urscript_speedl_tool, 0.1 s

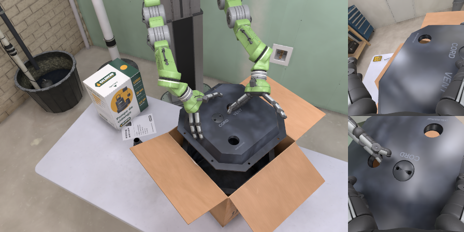R 73 867 679, 60 79 -13, -45 20 -87, 126, tips 18 -101 127, 18 102 128, -18 102 128, -18 -104 128. L 240 832 636, -15 57 -81, -87 31 38, 126, tips 19 101 127, 18 -101 129, -18 -101 129, -18 114 117. Camera 1387, -7 78 63, 100 9 0

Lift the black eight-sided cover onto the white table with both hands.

speedl(in_tool([-0.002, 0.001, 0.005, 0.00, 0.00, 0.00]), a=5) # right
rq_move(0) # right
set_thumb([0.000, 0.000, 0.000]) # right
set_index([0.000, 0.000, 0.000]) # right
set_middle([0.000, 0.000, 0.000]) # right
set_ring([0.000, -0.018, -0.027]) # right
speedl(in_tool([0.000, 0.000, 0.000, 0.00, 0.00, 0.00]), a=5) # left
rq_move(0) # left
set_thumb([0.000, 0.000, 0.000]) # left
set_index([0.000, 0.000, 0.000]) # left
set_middle([0.000, 0.000, 0.000]) # left
set_ring([0.000, 0.000, 0.000]) # left
